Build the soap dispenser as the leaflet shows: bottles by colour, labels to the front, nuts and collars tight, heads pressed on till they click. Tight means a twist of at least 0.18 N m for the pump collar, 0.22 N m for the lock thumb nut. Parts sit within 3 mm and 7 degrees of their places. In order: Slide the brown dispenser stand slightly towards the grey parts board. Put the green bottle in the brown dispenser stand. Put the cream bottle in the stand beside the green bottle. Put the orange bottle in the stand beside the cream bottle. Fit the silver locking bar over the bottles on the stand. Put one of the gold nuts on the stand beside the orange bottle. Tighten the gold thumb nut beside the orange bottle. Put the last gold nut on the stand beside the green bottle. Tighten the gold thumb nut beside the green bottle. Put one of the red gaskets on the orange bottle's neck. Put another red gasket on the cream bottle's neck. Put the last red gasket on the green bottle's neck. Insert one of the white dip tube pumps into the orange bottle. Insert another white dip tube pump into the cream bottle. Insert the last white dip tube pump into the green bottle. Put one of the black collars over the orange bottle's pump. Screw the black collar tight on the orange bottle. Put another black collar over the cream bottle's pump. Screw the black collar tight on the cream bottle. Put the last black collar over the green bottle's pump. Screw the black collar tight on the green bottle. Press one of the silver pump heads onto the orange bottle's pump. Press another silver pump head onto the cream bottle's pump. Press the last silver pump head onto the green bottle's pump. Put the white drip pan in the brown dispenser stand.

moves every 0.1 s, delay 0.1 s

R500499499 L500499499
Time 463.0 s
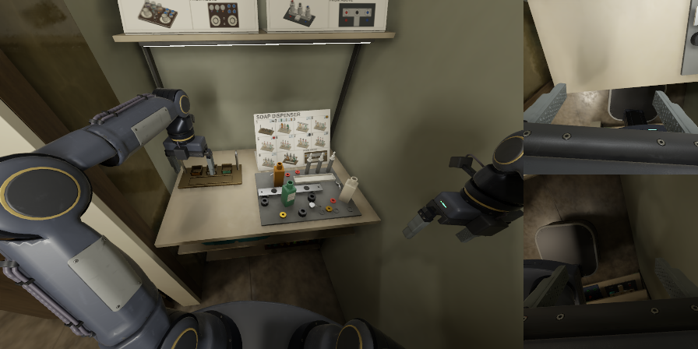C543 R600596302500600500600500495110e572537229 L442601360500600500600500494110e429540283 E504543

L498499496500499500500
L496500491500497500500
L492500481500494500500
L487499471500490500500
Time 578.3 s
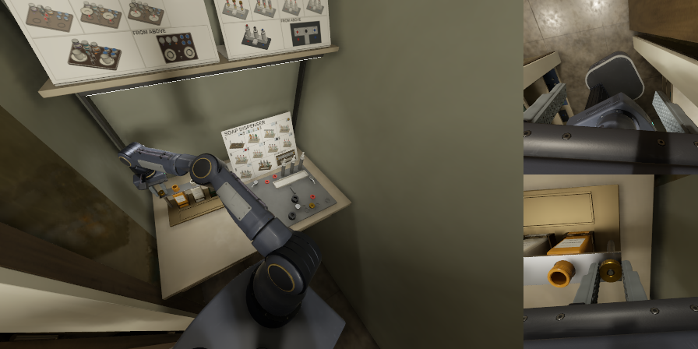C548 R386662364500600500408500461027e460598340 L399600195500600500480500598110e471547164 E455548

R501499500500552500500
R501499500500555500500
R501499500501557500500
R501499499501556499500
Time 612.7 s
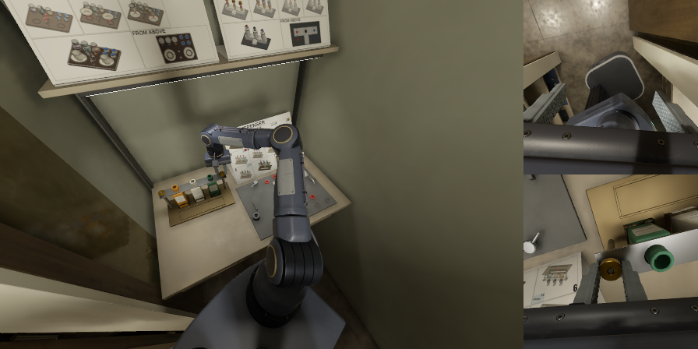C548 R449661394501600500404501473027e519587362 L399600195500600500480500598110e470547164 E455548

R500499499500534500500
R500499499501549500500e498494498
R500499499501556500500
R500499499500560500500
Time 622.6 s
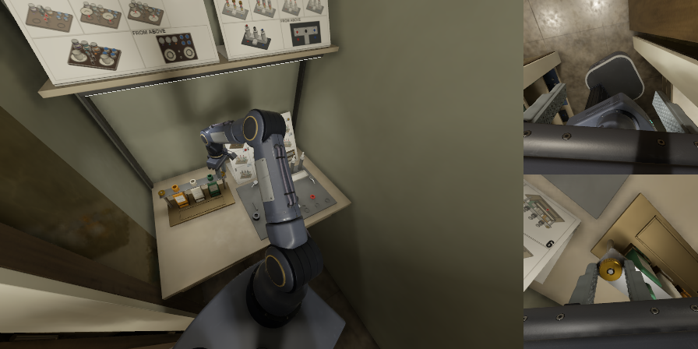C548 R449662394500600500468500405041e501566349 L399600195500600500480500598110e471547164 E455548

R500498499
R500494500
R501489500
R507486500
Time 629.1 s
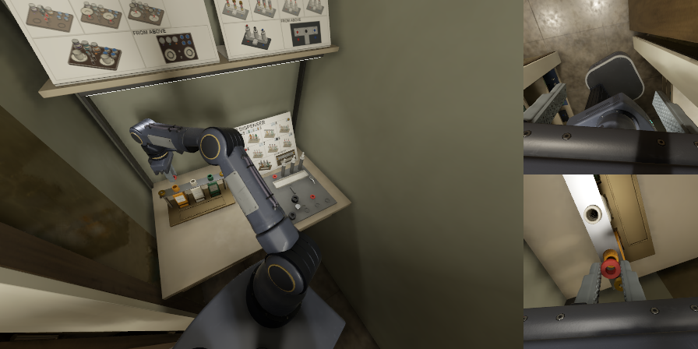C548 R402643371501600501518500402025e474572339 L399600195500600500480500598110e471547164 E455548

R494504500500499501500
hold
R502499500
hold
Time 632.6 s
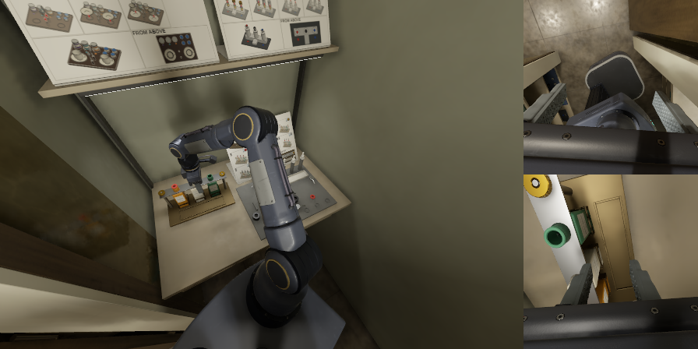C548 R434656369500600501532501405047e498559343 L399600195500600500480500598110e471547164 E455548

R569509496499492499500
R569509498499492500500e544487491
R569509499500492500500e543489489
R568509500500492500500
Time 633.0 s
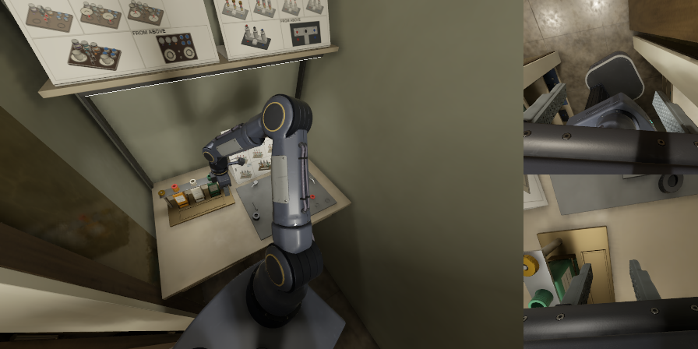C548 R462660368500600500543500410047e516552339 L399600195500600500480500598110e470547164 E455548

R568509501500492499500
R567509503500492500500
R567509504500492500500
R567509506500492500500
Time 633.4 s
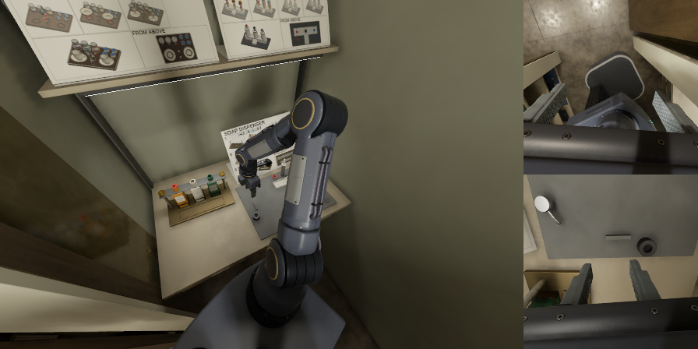C548 R490664369500600501553501415047e531548334 L399600195500600500480500598110e470547164 E455548

R567509507500492499500
R567509508500492499500
R567509510500491500500
R567510511500491500500e525508499
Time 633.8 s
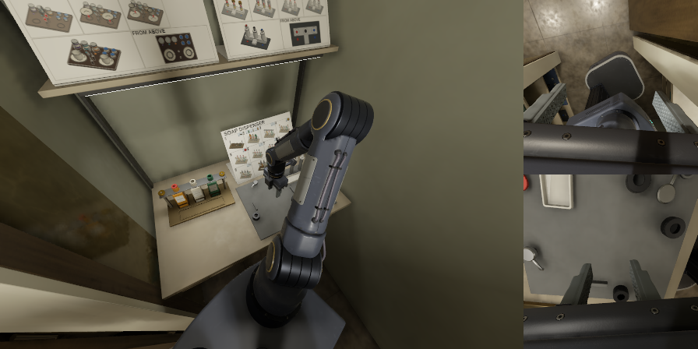C548 R520668373500600500563500423047e542548329 L399600195500600500480500598110e470547164 E455548

R565510511500492500500
R567511511500492500500
R564511510500492500500
R557512509500493499500
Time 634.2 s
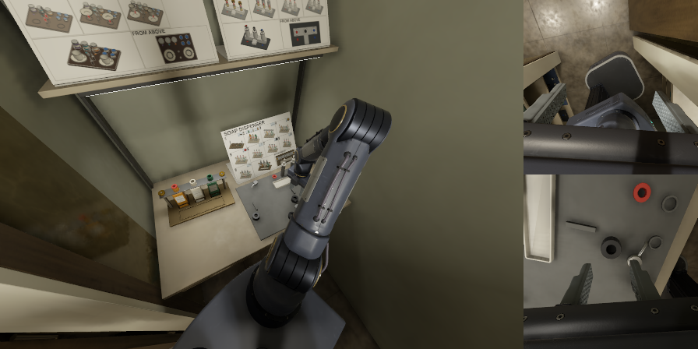C548 R544672378499600500571501430047e550552330 L399600195500600500480500598110e470547164 E455548

R547512508501494499500
R532512505500496499500
R518509503500497500500
R507505501
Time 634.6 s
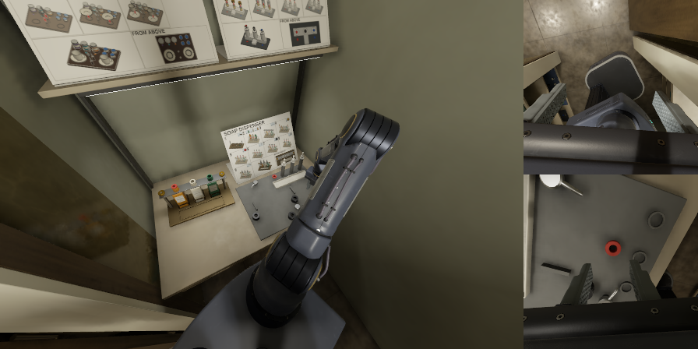C548 R564677381500600500577500436047e558558332 L399600195500600500480500598110e470547164 E455548

hold
hold
hold
hold
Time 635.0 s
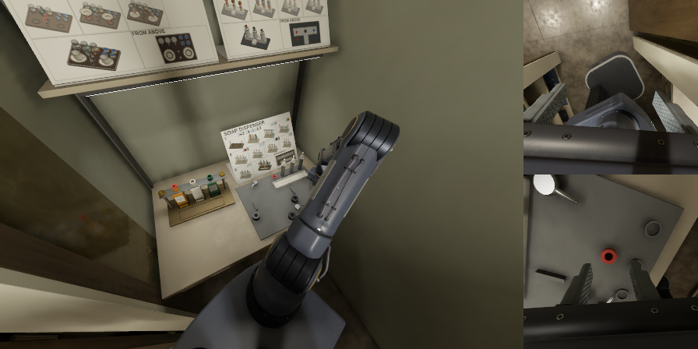C548 R566679382500600500578500437047e559559333 L399600195500600500480500598110e470547164 E455548

R499499500
R498499500
hold
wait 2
R499505500
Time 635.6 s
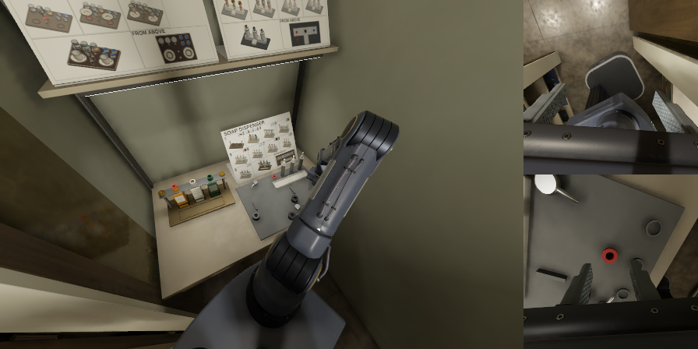C548 R565679382500600500578500437047e559559333 L399600195500600500480500598110e470547164 E455548

R499512500500500499500
R499521500
R499525500e507516511
R499521499
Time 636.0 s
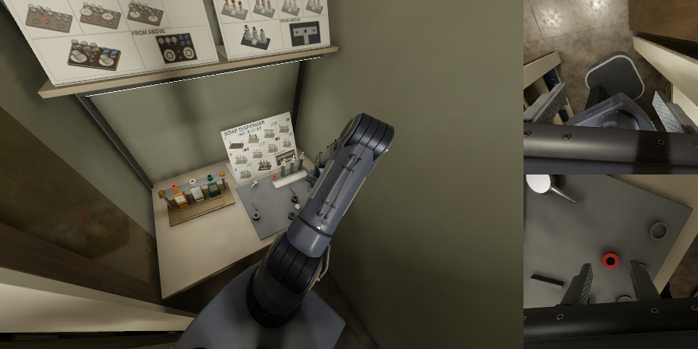C548 R565686382500600500578500437047e560564337 L399600195500600500480500598110e470547164 E455548

R500514499
R500506500
hold
hold
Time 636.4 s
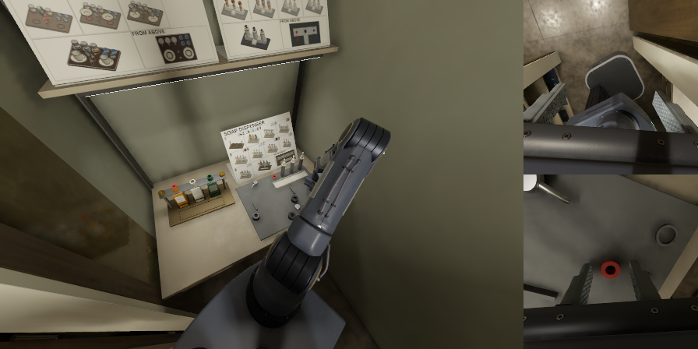C548 R565690382500600500578500437047e561567338 L399600195500600500480500598110e470547164 E455548

R500499499500500500460
R500499499500500500460
R499500499501500500460
hold
R500499499500500500468
hold
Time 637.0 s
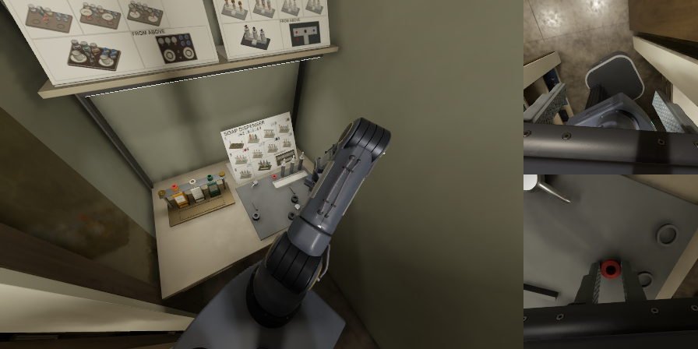C548 R565690382500600501578500437025e561567338 L399600195500600500480500598110e470547164 E455548

hold
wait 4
R499494500
R498489500
R489484500
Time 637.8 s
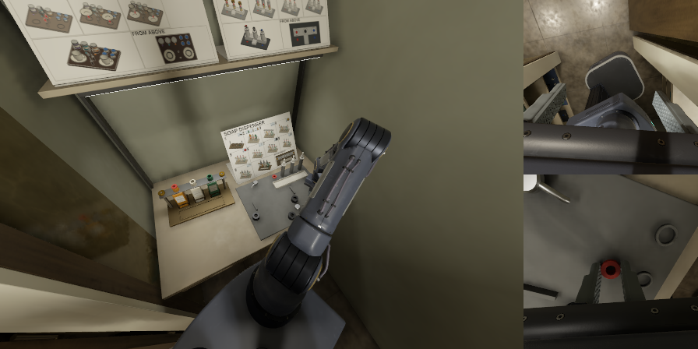C548 R565689382500600500578500437024e561566338 L399600195500600500480500598110e470547164 E455548

R477482499
R461481499
R449480499500499500500
R440480500
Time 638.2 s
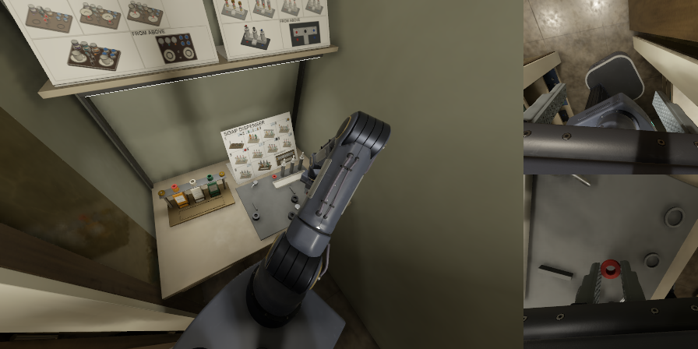C548 R556683382500600500578500437024e556561336 L399600195500600500480500598110e470547164 E455548

R437480499500499500500
R435481499e477489500
R436482500500499500500
R437483500
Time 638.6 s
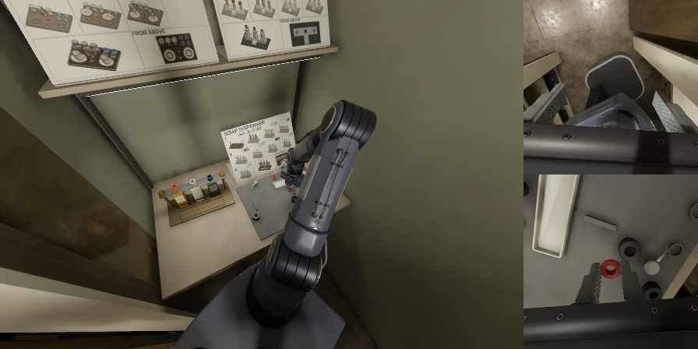C548 R531675382501600501578500438024e545554336 L399600195500600500480500598110e470547164 E455548

R435483500500498500500
R436483499
R437483499
R435482500500499501500
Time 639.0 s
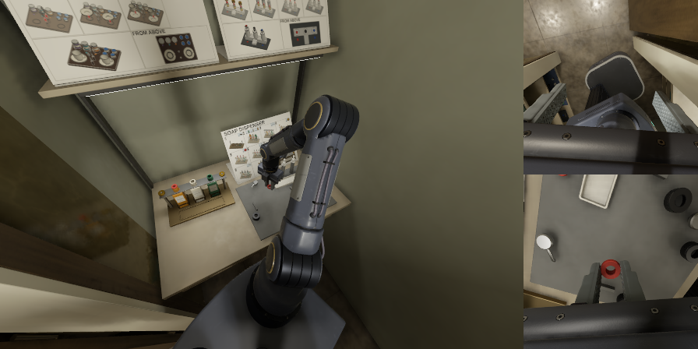C548 R505668381501600501580500439024e536552337 L399600195500600500480500598110e470547164 E455548

R436483499
R435482499500498500500e474507511
R436483499
R436483500500499500500
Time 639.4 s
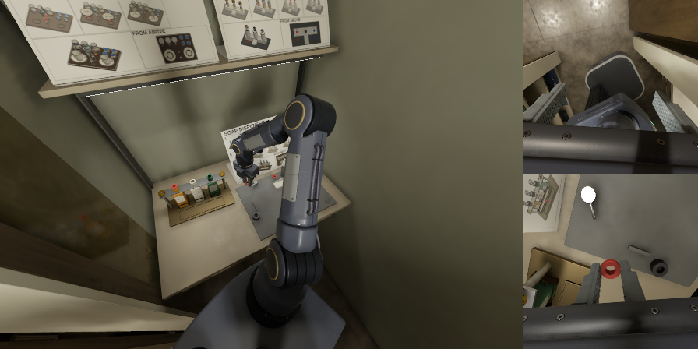C548 R475660380501600501581499441024e522555342 L399600195500600500480500598110e470547164 E455548

R436483500500499501500
R435482500
R437483499500498500500
R437483499
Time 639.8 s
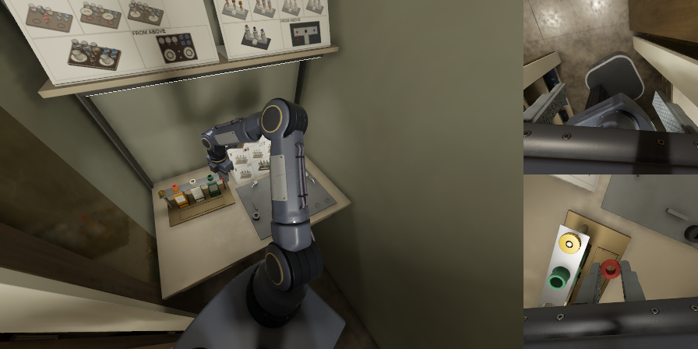C548 R449653380501600500581500442024e506559345 L399600195500600500480500598110e470547164 E455548

R438483499
R444485499501499501500e461520502
R454487499
R469491500
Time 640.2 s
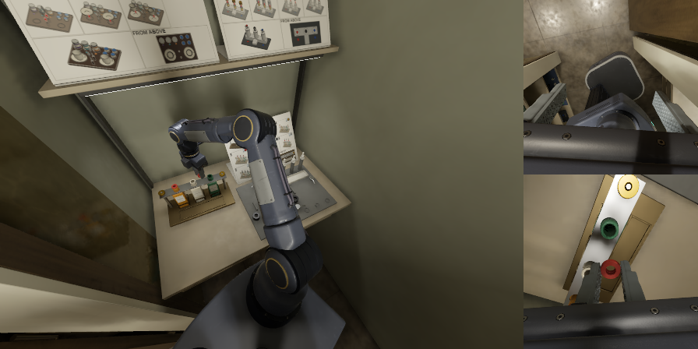C548 R427647380501600500582499443024e493565346 L399600195500600500480500598110e471547164 E455548

R480494500
R492497500
hold
R501499500
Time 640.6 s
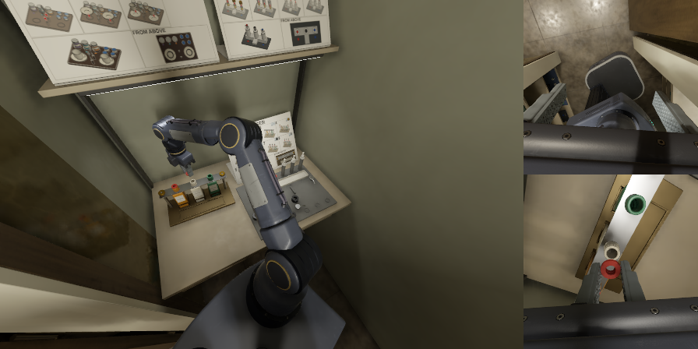C548 R417644379501600501583500444024e486569345 L399600195500600500480500598110e471547164 E455548

hold
R501501499
R502506499
R503512499500499500500
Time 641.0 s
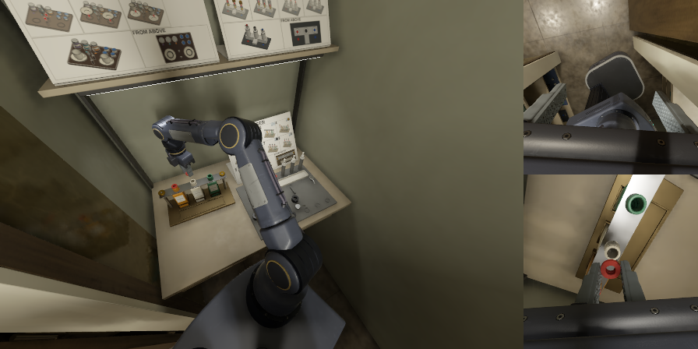C548 R417645379500600501583500444024e486569345 L399600195500600500480500598110e471547164 E455548

R503520499
R502523499
R502519499
R501512499
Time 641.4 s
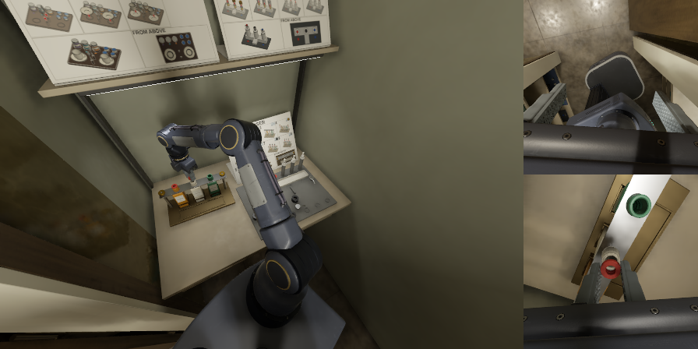C548 R418653379501600501583500444024e485571346 L399600195500600500480500598110e471547164 E455548

R501507499
R501506499
R501505500
R501504500
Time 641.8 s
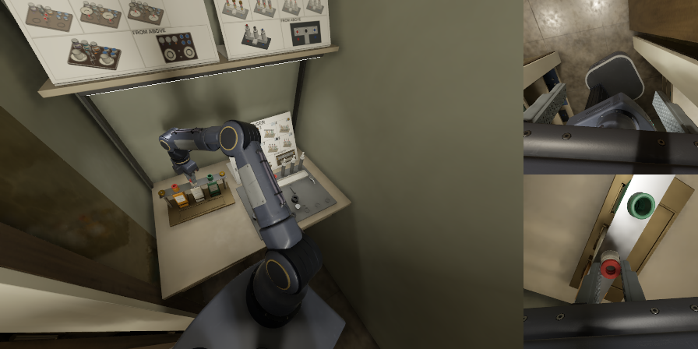C548 R418657379500600501583500444024e485572347 L399600195500600500480500598110e471547164 E455548

hold
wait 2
R501501499499500500514
R501501499500500500512
hold
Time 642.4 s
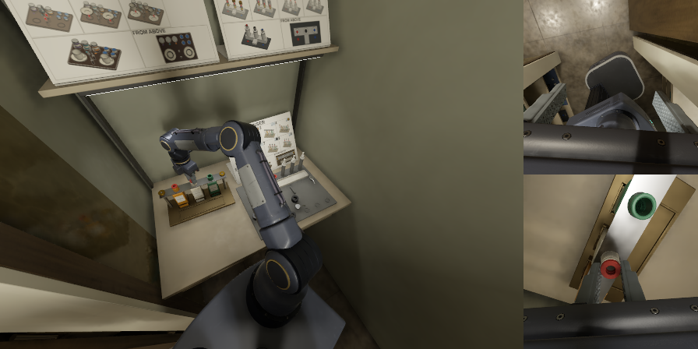C548 R418657379500600500583500444028e485573347 L399600195500600500480500598110e470547164 E455548

hold
hold
hold
R501496500
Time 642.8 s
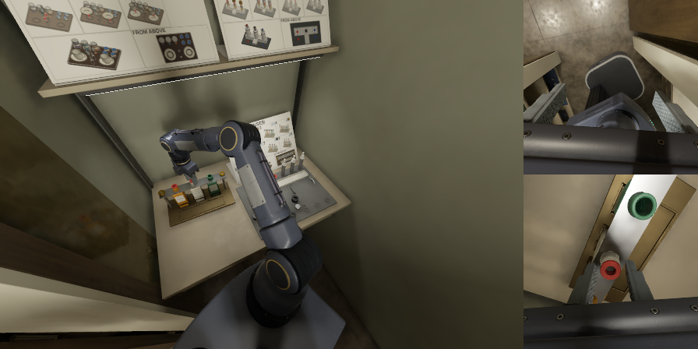C548 R418657379500600501583500444036e485573347 L399600195500600500480500598110e471547164 E455548

R501491500
R505484501500500500503
R513477504501499499500
R527479509502497498500
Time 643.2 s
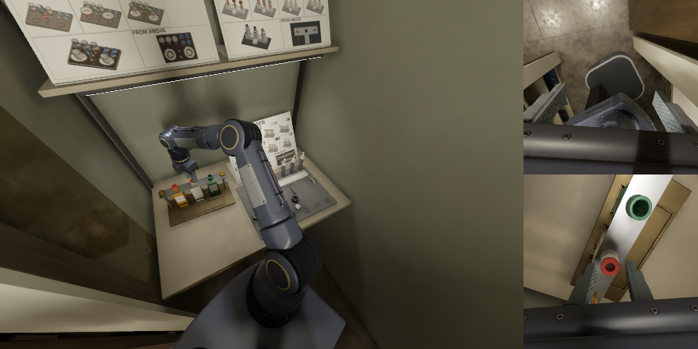C548 R420652380501600501583500445039e487570346 L399600195500600500480500598110e471547164 E455548

R542487514504496497500e529483501
R552498517505495497500
R556505519506495497500
R558510520506494496500
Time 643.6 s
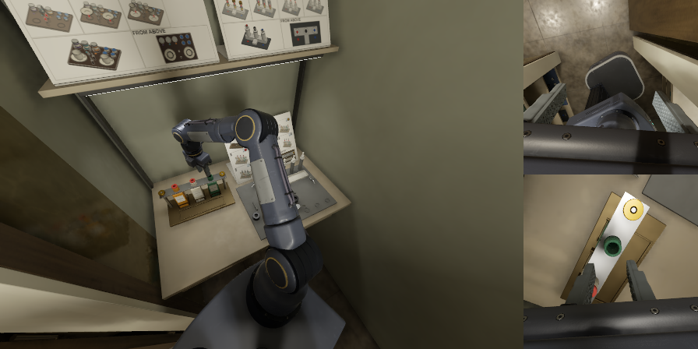C548 R436649386504600507586500450039e496565346 L399600195500600500480500598110e471547164 E455548

R556512519505494496500
R557513520506494497500
R555512519506495497500e529492498
R556512519506495497500e528494498
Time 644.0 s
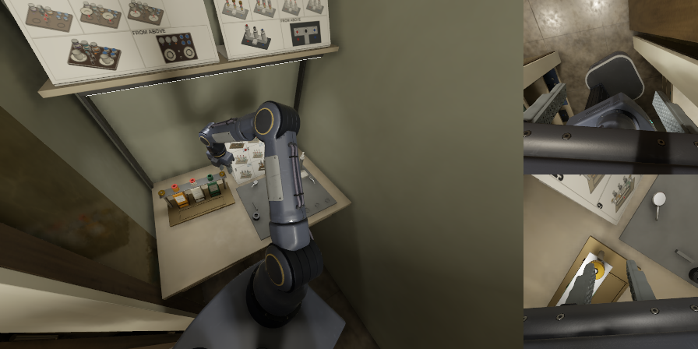C548 R459655395507598516590500457039e509559345 L399600195500600500480500598110e470547164 E455548

R556512519506495497500e527495497
R556512519506494497500
R556512519506494497500
R555512519506495498500
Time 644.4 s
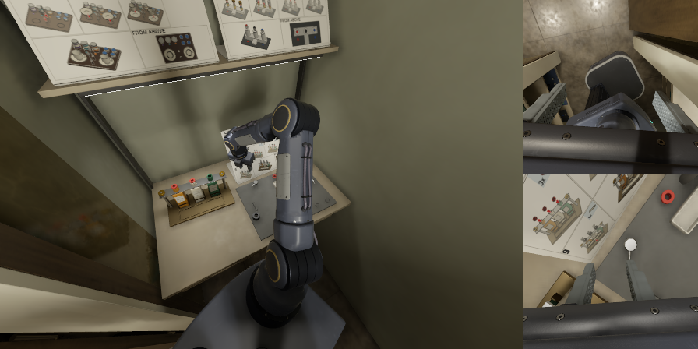C548 R481660403510596525593500464039e519557345 L399600195500600500480500598110e470547164 E455548

R556513519507495498500
R554515518507495498500
R552518518506495498500
R546522516505495498500
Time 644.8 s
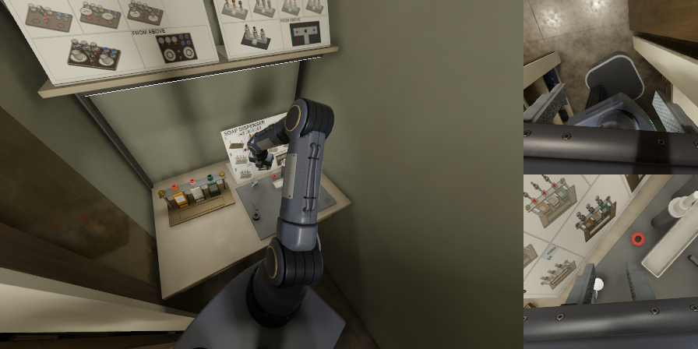C548 R506667413510593535596500472039e529558344 L399600195500600500480500598110e470547164 E455548

R535526512504496499500e511514510
R523524507503498499500e506514511
R512519503
R503510501
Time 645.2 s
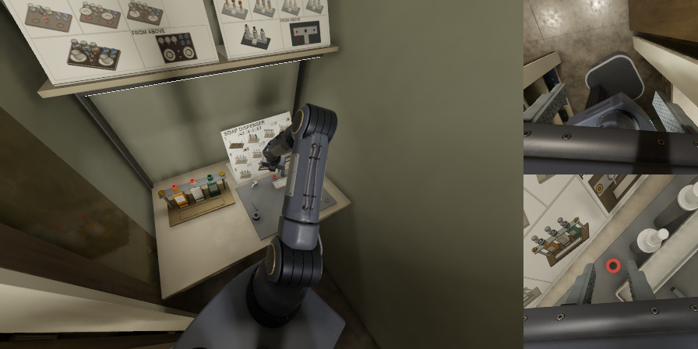C548 R516676416510592539597500476039e532562348 L399600195500600500480500598110e470547164 E455548

R500504500
hold
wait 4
R501499499
hold
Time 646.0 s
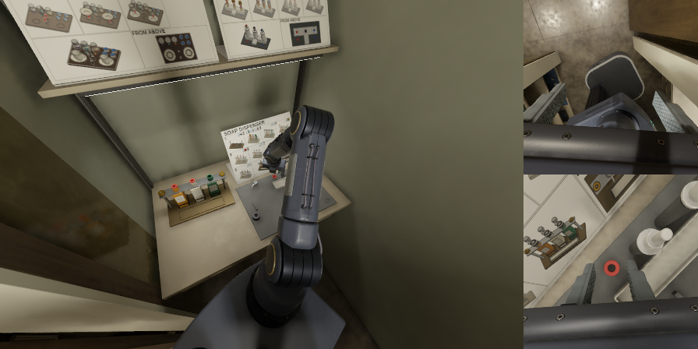C548 R517678417510591539597500476039e531564349 L399600195500600500480500598110e470547164 E455548

R501499499
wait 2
R500505498
R499511497501499500500
R499520497
R500524498
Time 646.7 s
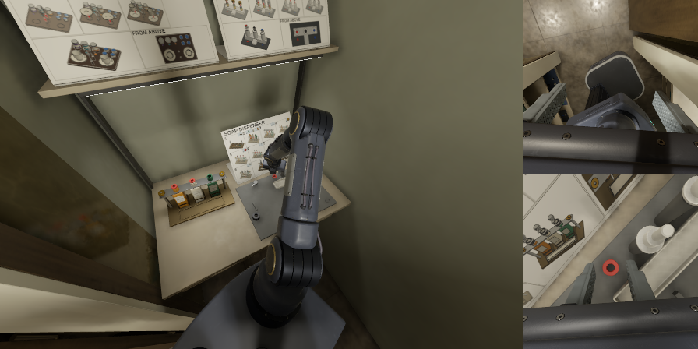C548 R516681416510591540597500476039e530565350 L399600195500600500480500598110e470547164 E455548

R500522498
R500514499
R500506499
hold
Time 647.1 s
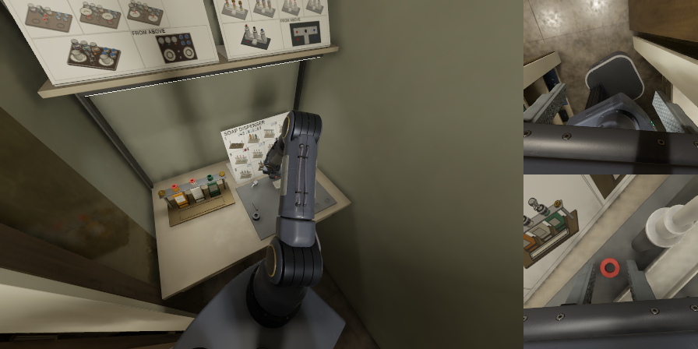C548 R516689416510591540597500476039e526569354 L399600195500600500480500598110e470547164 E455548

hold
R500499500500500500461
hold
hold
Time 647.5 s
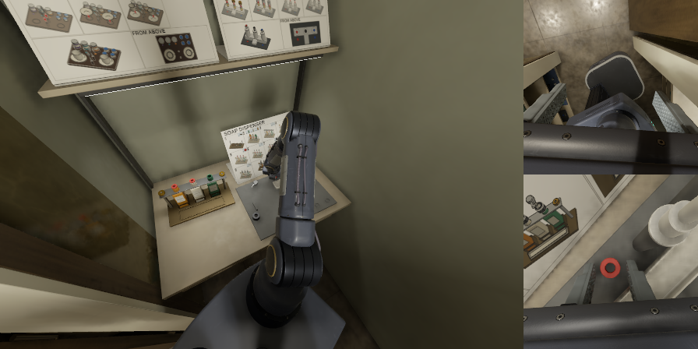C548 R516690416510591540597500477039e526570354 L399600195500600500480500598110e470547164 E455548

hold
hold
hold
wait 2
R500493499
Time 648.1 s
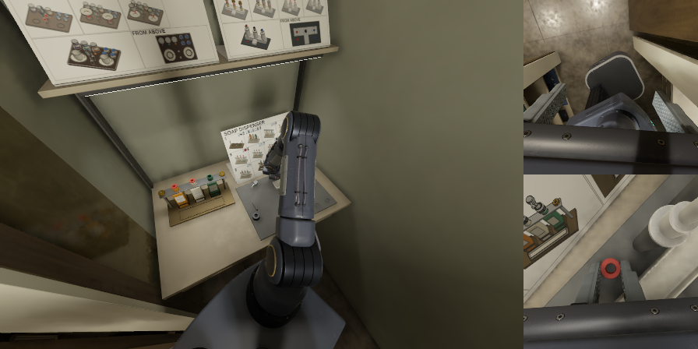C548 R516690416510591540597500477024e526570354 L399600195500600500480500598110e470547164 E455548

R499486498
R494476497
R486469494
R471463490
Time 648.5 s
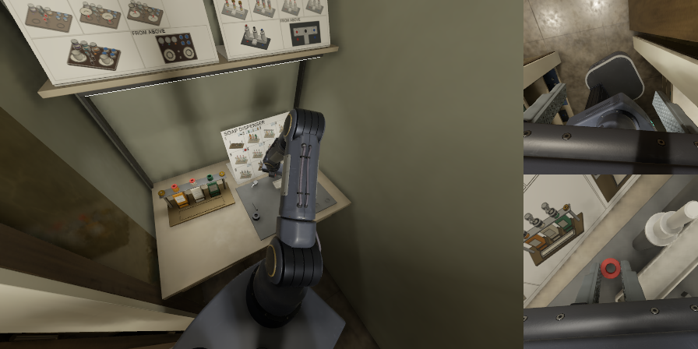C548 R515683415510591540597500476024e527566352 L399600195500600500480500598110e470547164 E455548

R458464485500499500500e492479484
R447468482
R446474481500499500500
R445476481500499500500
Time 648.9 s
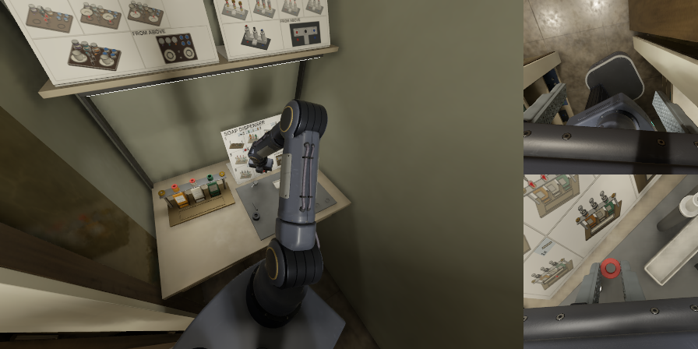C548 R497669409509591540597500478024e524558345 L399600195500600500480500598110e470547164 E455548

R443476480
R443477480500499500500
R444477481500498500500
R445477481e480500497
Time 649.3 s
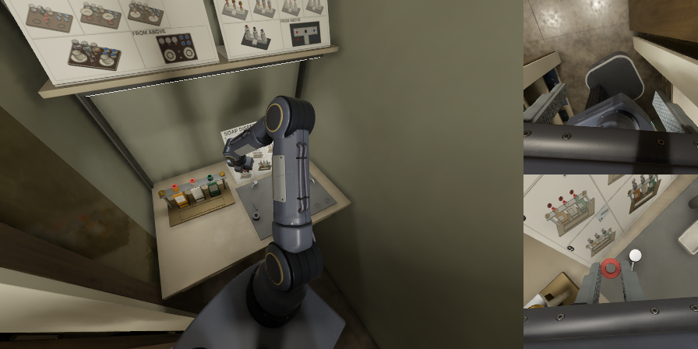C548 R474660401509591541598500479024e515554341 L399600195500600500480500598110e470547164 E455548

R444477481
R443477481500499500500
R445477481
R452480483500499500500
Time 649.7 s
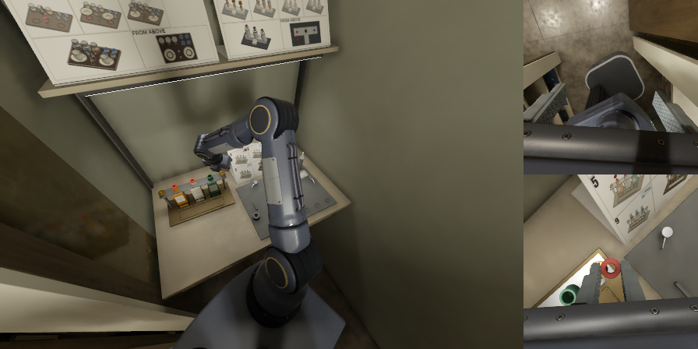C548 R451651393508591540598500481024e506554340 L399600195500600500480500598110e470547164 E455548

R460483486500499500500
R474489491
R484493494
R494496497
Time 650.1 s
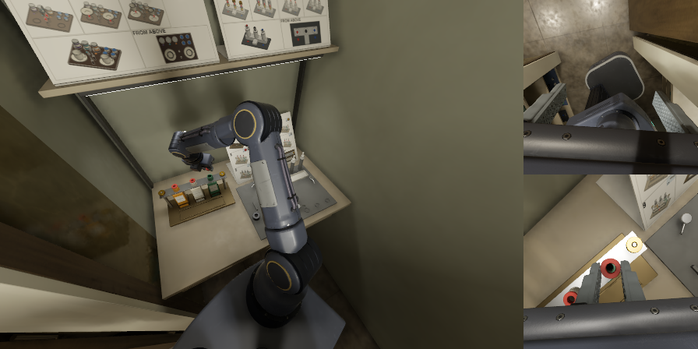C548 R437645388508591541598499481024e497555338 L399600195500600500480500598110e471547164 E455548

R498498498
hold
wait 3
R503500500
hold
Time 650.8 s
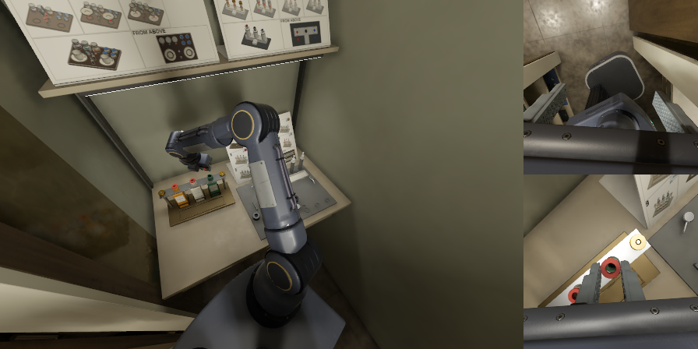C548 R435644387508591541598500482024e496555338 L399600195500600500480500598110e471547164 E455548

hold
hold
R501505499
R501512500
R501520500
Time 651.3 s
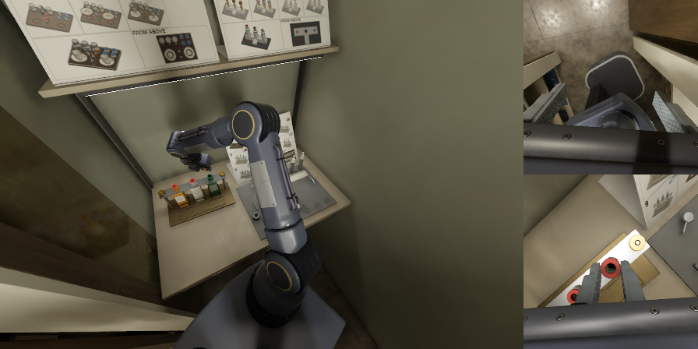C548 R436645387508591541598500482024e496555338 L399600195500600500480500598110e470547164 E455548

R500523500500499501500e496510508
R501519499
R501512499
R501507499
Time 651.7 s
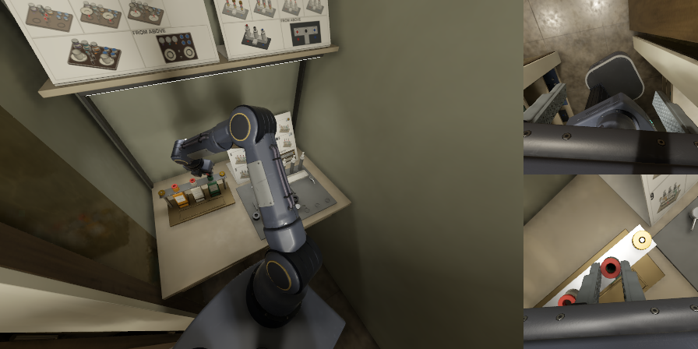C548 R436653387507591540598500482024e494559340 L399600195500600500480500598110e471547164 E455548

R501506499
R501504500
R501504500
hold
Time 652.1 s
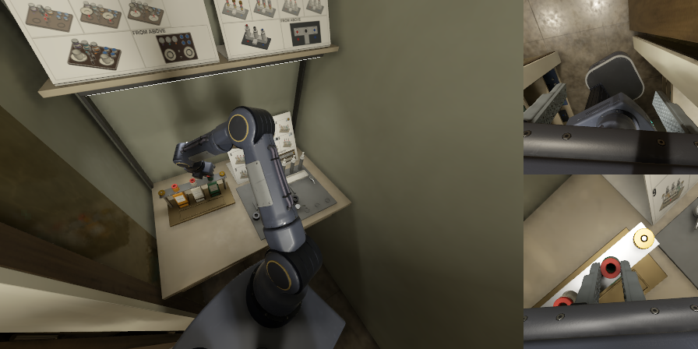C548 R436657387507591540598500483024e493560341 L399600195500600500480500598110e471547164 E455548

hold
R501500499500500500514
R501500499500500500512
hold
hold
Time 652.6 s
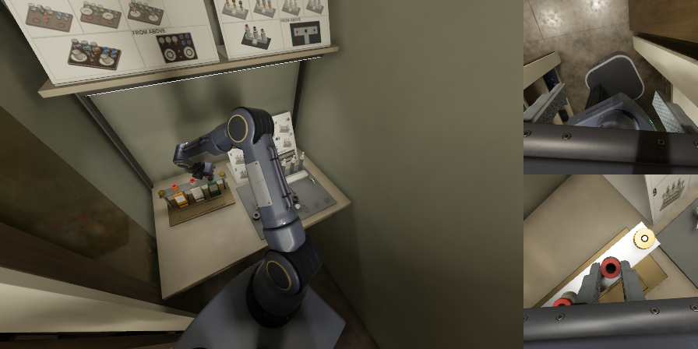C548 R436657387507591541598500482031e493560341 L399600195500600500480500598110e470547164 E455548

hold
hold
hold
R501494500
R502489500
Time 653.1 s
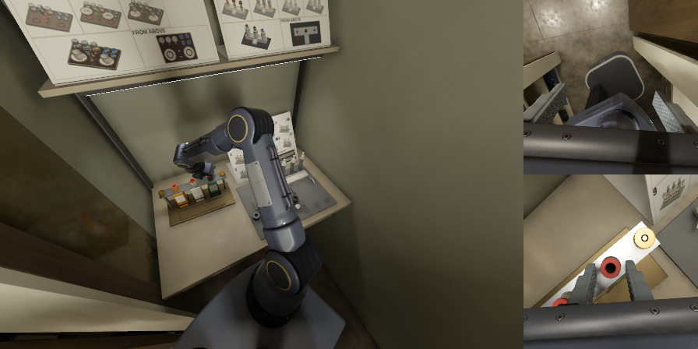C548 R436657387507591540598500482036e493560341 L399600195500600500480500598110e471547164 E455548

R509486502499500500500
R518488505497500500508
R533491510496500501500
R543495514494500502500
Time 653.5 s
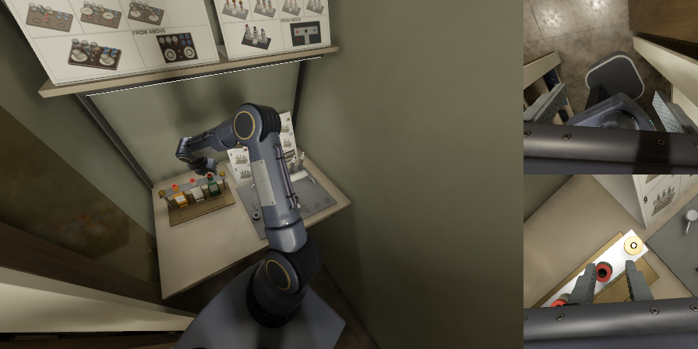C548 R443652390507592537598500483036e500557341 L399600195500600500480500598110e471547164 E455548

R552498517493500502500
R556501519493500501500
R556502518493500501500
R557502518493501502500e537500503
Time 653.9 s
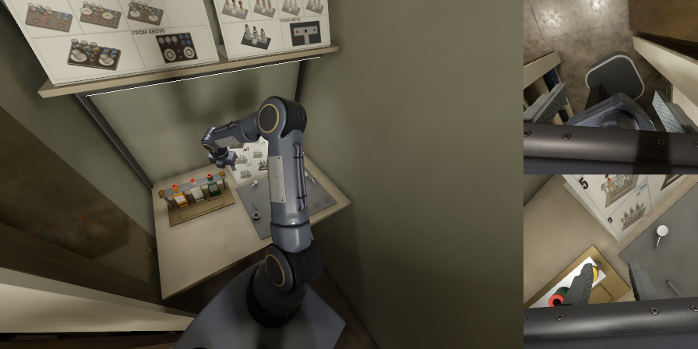C548 R464652398505596528598500483044e514554342 L399600195500600500480500598110e470547164 E455548

R557502518493501502500
R557503519493500501500
R556502518493500501500
R556502518493500501500
